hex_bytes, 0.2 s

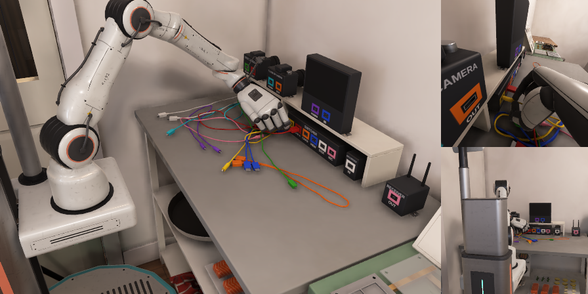R 212 617 1179, 49 86 11, 41 -13 -90, 0, tips 22 57 154, 26 77 157, 9 64 89, -14 60 80, -31 59 72. Base. Camera 1504, 0 51 86, 100 1 0

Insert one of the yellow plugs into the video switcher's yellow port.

7E98037FB800800800FFF7FA7E481B80381881A80080080D800800800800800800800800800
